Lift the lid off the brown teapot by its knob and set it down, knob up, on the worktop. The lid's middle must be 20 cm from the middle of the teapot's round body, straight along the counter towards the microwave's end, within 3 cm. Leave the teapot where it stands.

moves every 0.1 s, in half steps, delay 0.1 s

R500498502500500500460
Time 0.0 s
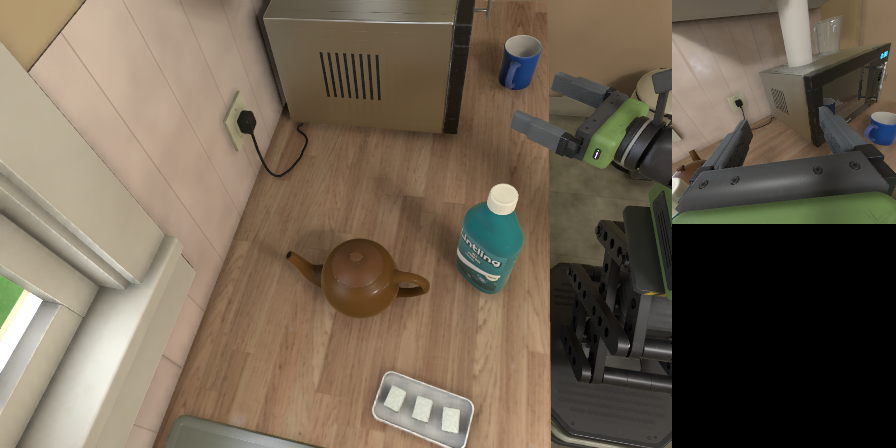C557 R556628371431507572572504569094e628609274

R493494497500498498460
R484490489497496494460
R466482472494492489460
R445474456490486481473
R430470442488482478500
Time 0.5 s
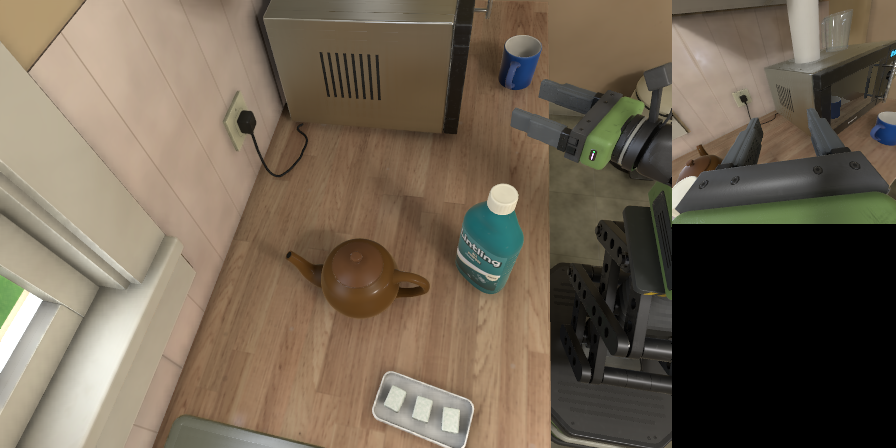C557 R551625367428513568569502572056e631604277

R423472437487482476500e510450541
R418478434487482474500e491462538
R416486432487480474500e475468539
R416492434487480474500
R416500434487480476500
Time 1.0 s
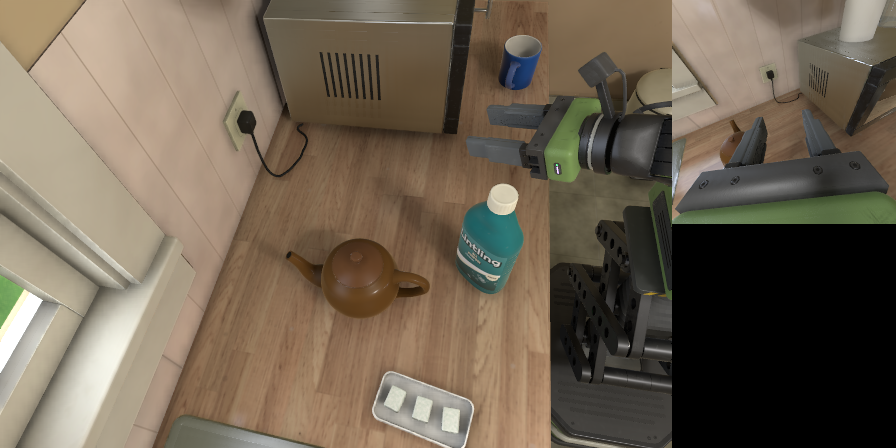C557 R530620350424537553556497583050e632592287

R416512434487480476500
R417524436487480474500
R418538442487480474500
R421550448485480476500
R429562457485480476500
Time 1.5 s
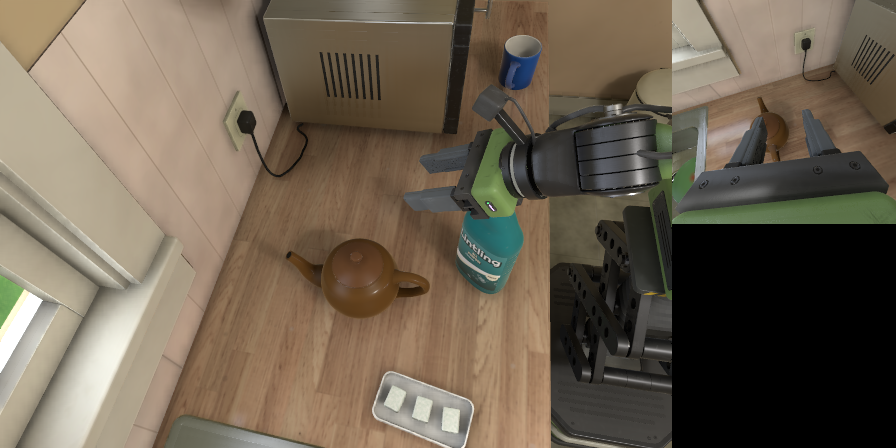C557 R508626334428559535540495591050e615590298

R437572467485480476500
R451572479488484480500
R465564488489486484500
R478548494491490487500
R488532502494494491500
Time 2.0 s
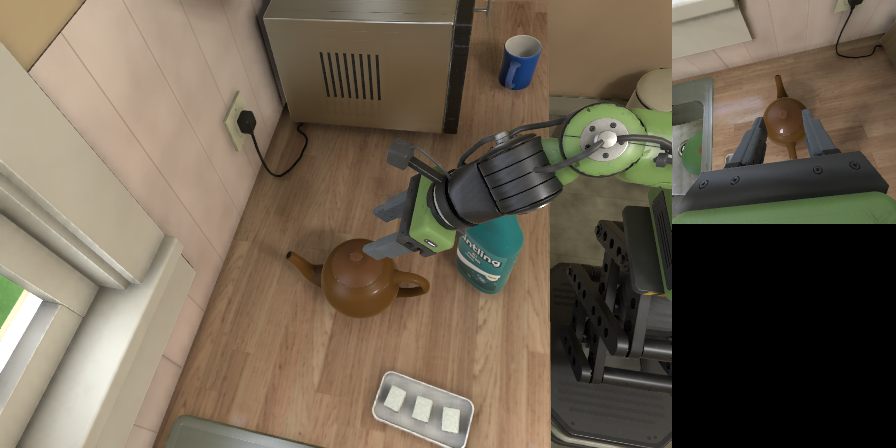C557 R494643327436575518526499597050e596597311

R496516503
R500506502
hold
hold
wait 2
R502496502
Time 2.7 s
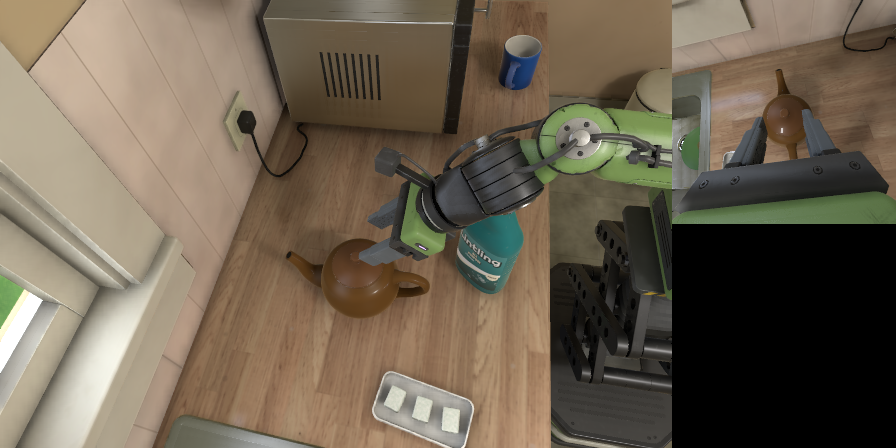C557 R493646327438577516524500597050e592600314

R505494503
hold
hold
hold
R494508503
R487522505
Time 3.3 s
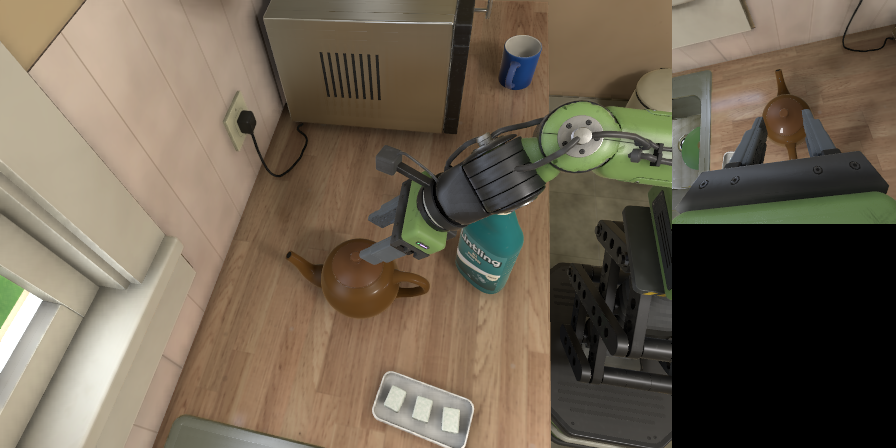C557 R493646328438577516524500597050e592599314

R475538507
R469546508
R469546508
R477536508
R487524507
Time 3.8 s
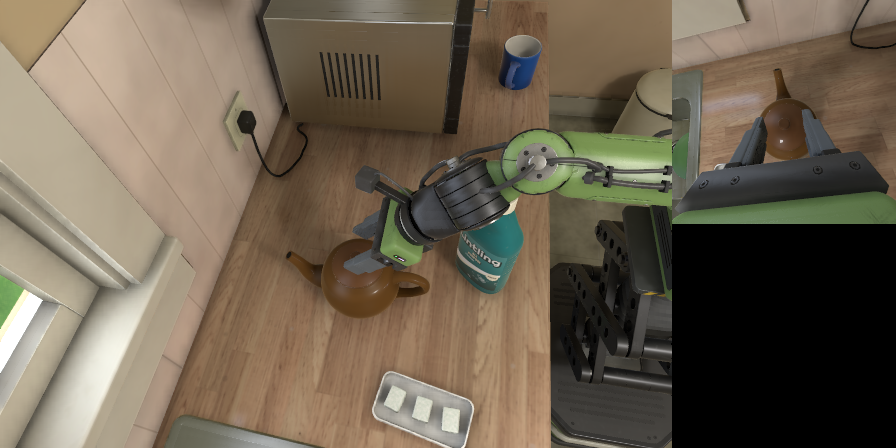C557 R486657329438577516524500597050e586606316

R493512503
R498504502
R500500502
hold
hold
R502496502500498500460
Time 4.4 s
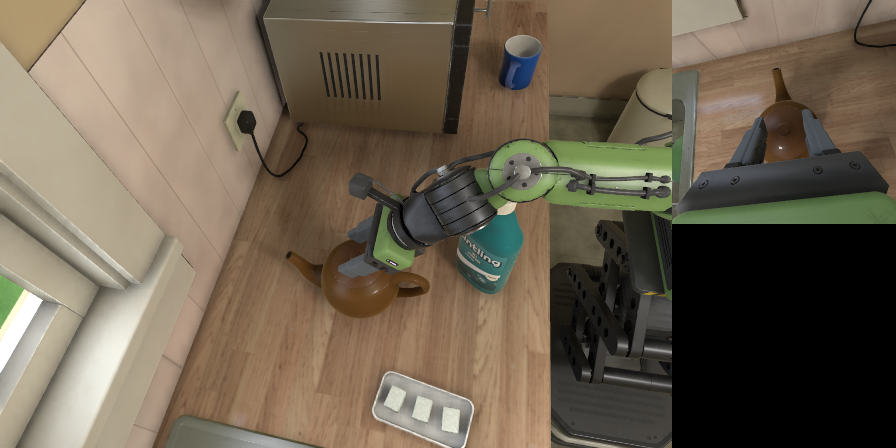C557 R484660330438577516525500597050e583610318

R502496502500498500460
R502496502500500500460
hold
hold
R504498501500500500462
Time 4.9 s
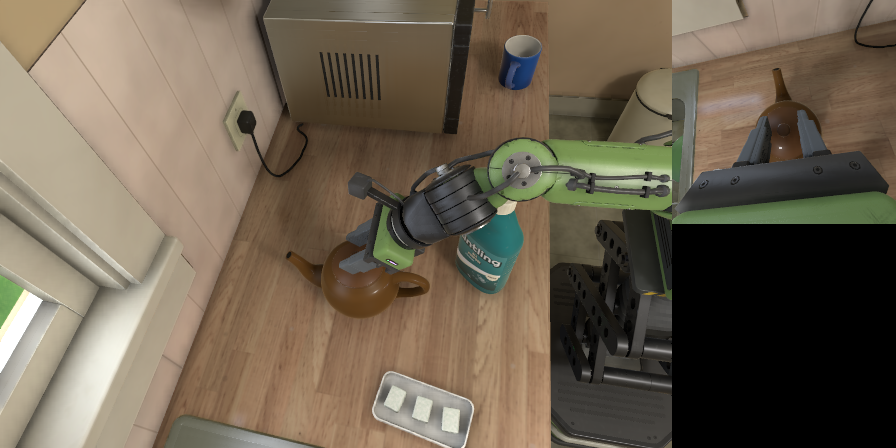C557 R484660330438577516524500597031e583610318

hold
hold
R502496500
R502492500
R502486502
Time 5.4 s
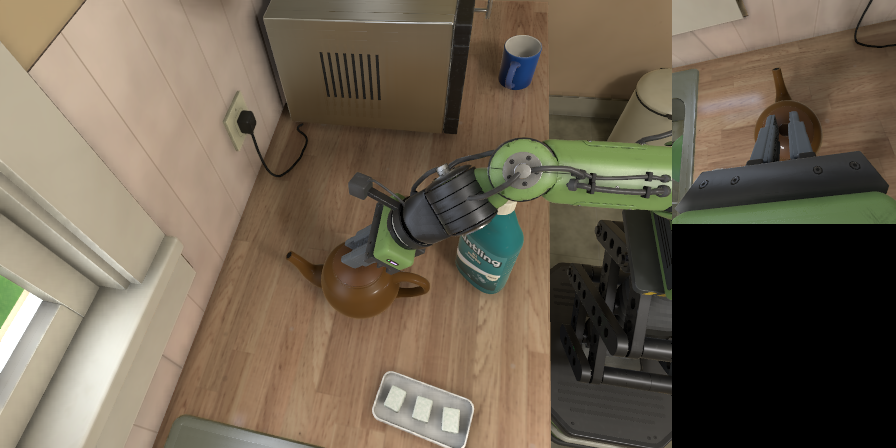C557 R484660330438577516524499597018e583610318

R503474504
R503462507
R505456515
R506458523
R508470523
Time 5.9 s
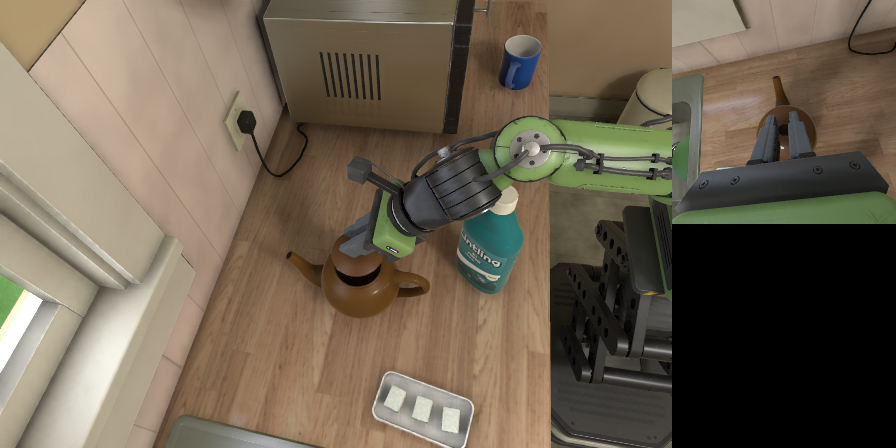C557 R485652332438577516524499597018e583607321

R508484519
R504494511
hold
hold
hold
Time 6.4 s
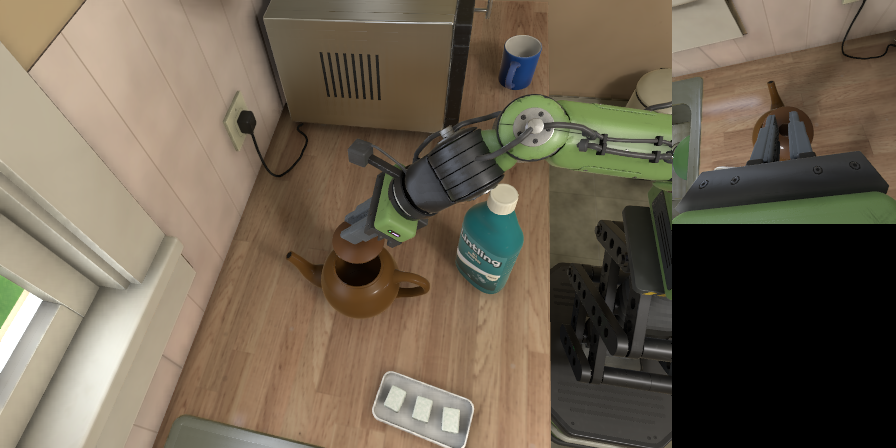C557 R485650335438577516524500597018e584606323

R505496513
R508496529
R511496557
R513496579498498500500
R519498600498496500500
R522502608500496500500
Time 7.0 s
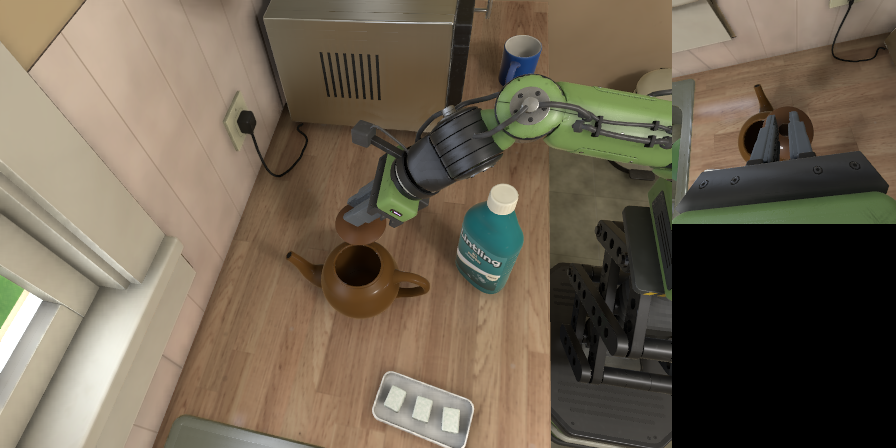C557 R487650345438577515524500597018e585603327

R526514607500496500500
R527528601500494500500
R525552589500494500500
R522572573500496500500
R518590550
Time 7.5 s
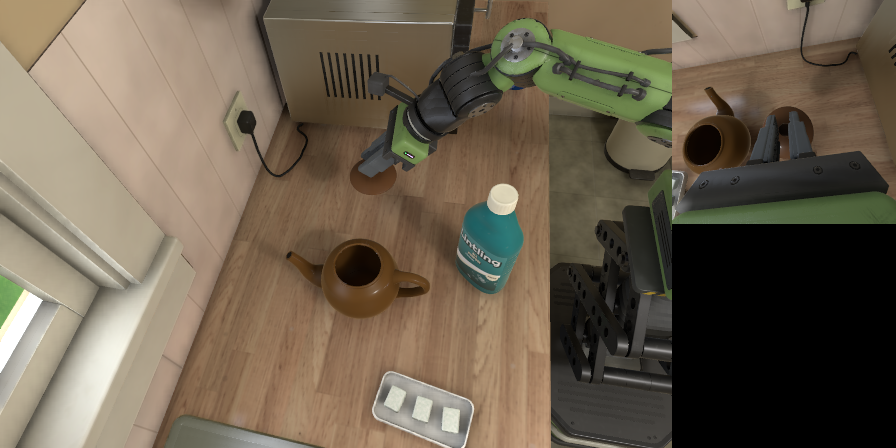C557 R493656371437577512519500598018e584602338

R514598532500498500500
R507592515
R505576505
R504554499
R504534499
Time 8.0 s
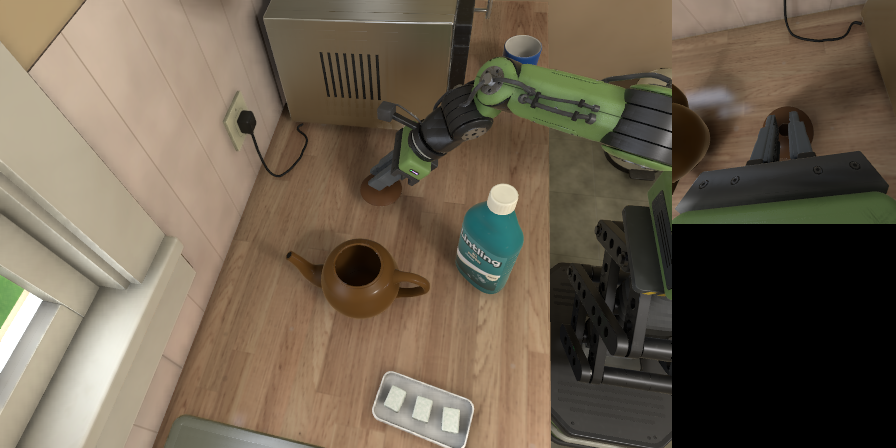C557 R496680379437577511517500598018e578612339

R502520500
R502514500
R502506500
R502502500
hold
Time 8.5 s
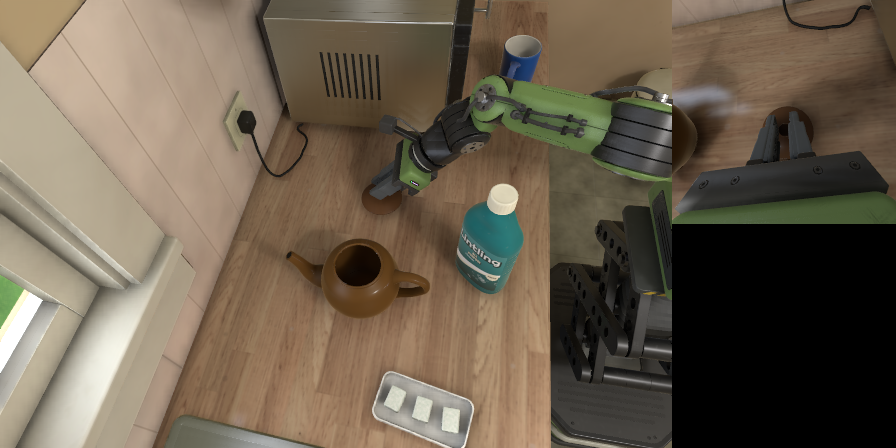C557 R496686379437577511517500598018e577615338

hold
R502502500502500500532
hold
hold
hold
hold
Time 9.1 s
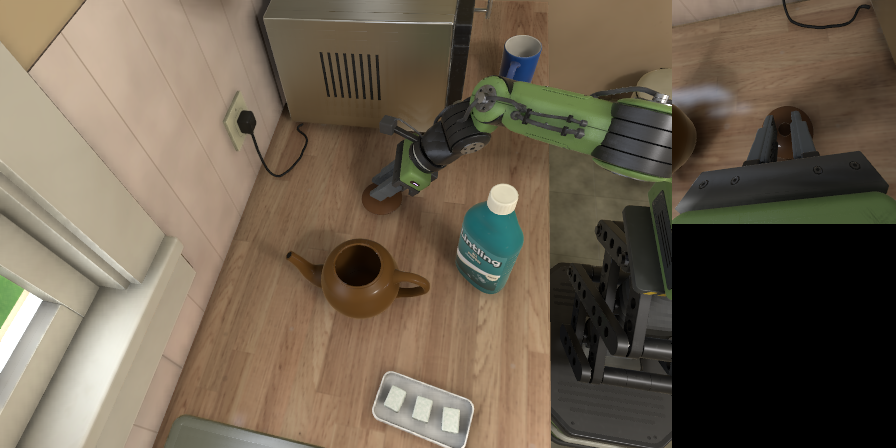C557 R496686379437577511517500598030e576615338

R502496500
hold
hold
R504490499
R506478499
R512456498
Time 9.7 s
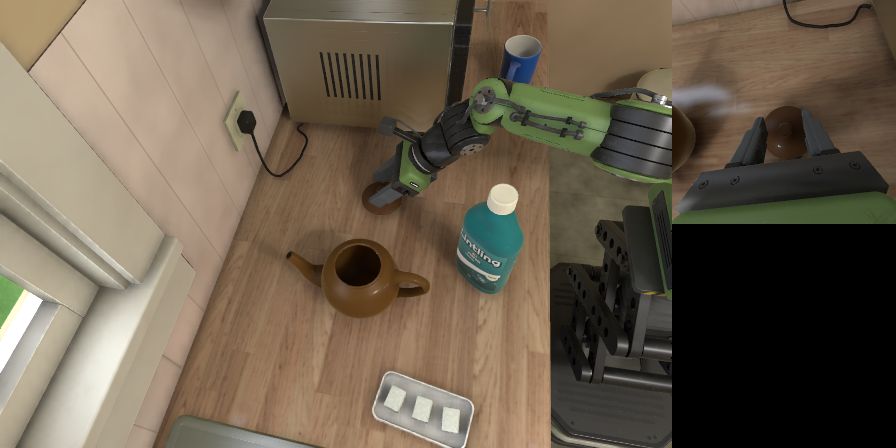C557 R496686379437577511517500598050e577615338

R520430498
R528412497
R532406496
R530420496
R522444498
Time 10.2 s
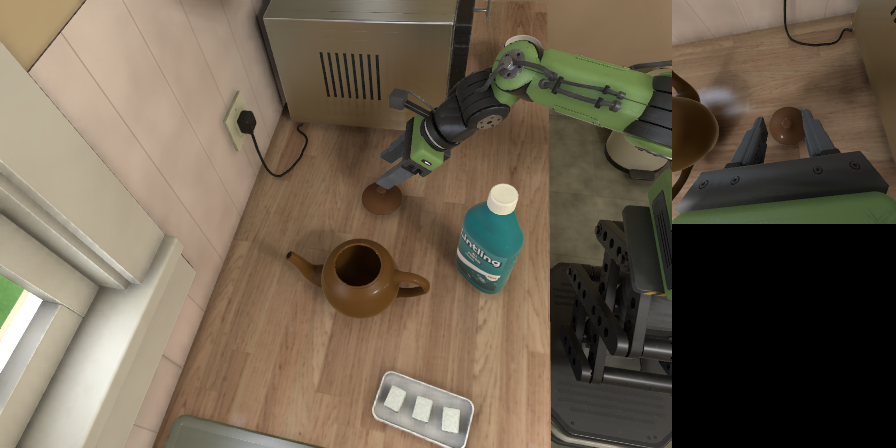C557 R501669378437577511517500598050e583604336

R512470498
hold
R502494500
hold
hold
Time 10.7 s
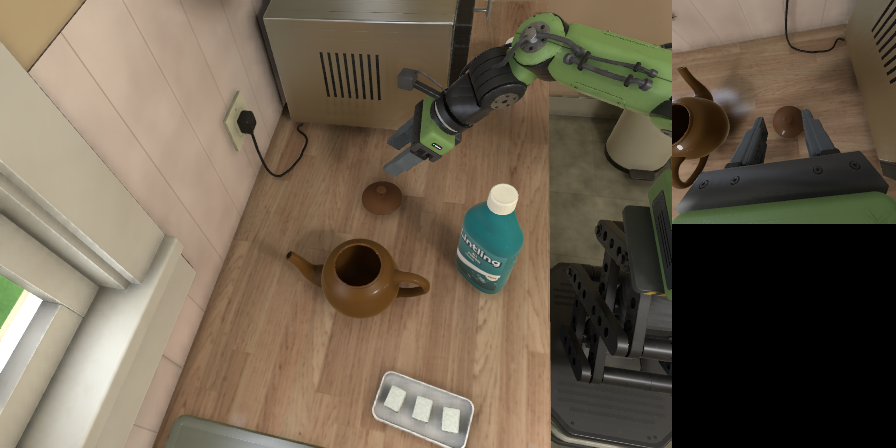C557 R504661377437577511517500598050e587599336

hold
hold
hold
hold
hold
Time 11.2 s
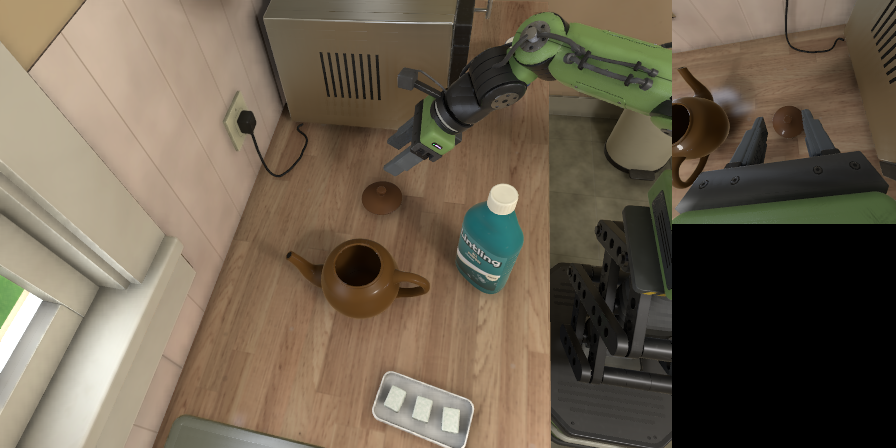C557 R504661377437577511517500598050e587599336

hold
hold
hold
hold
hold
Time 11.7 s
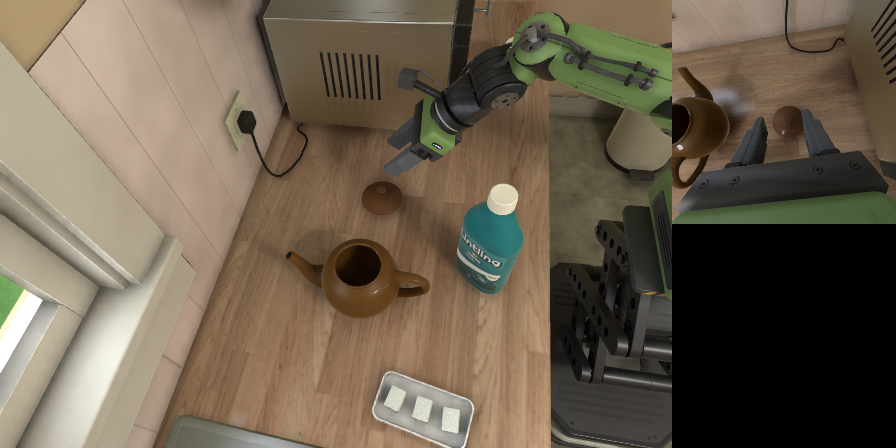C557 R504661377437577511517500598050e587599336

done
